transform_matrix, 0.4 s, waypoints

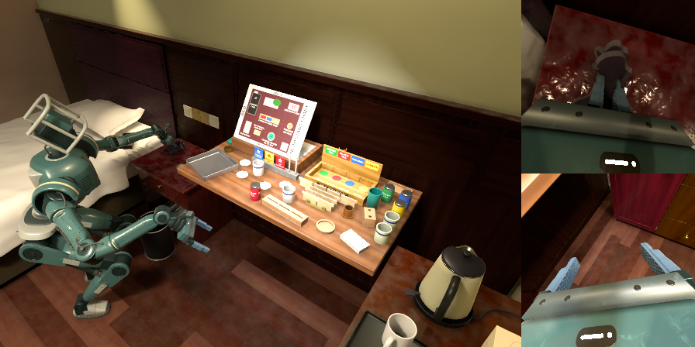R 649 -485 249, 75 -14 -64, -18 -98 1, 110. L 500 700 36, 44 36 -82, 64 -77 0, 14. Base. Camera 647 -1463 1239, 18 80 -57, 98 -22 0
right matrix: 0.633 -0.177 0.754 0.649 -0.109 -0.984 -0.139 -0.485 0.767 0.006 -0.642 0.249; gripper: 0.110
left matrix: 0.638 0.635 0.436 0.500 0.521 -0.772 0.363 0.700 0.567 -0.004 -0.824 0.036; gripper: 0.014
base: 0.000 0.000 0.000

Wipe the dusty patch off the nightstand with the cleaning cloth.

right matrix: 0.633 -0.177 0.754 0.649 -0.109 -0.984 -0.139 -0.485 0.766 0.006 -0.642 0.248
left matrix: 0.639 0.635 0.436 0.542 0.521 -0.773 0.363 0.611 0.567 -0.005 -0.824 0.029; gripper: 0.007
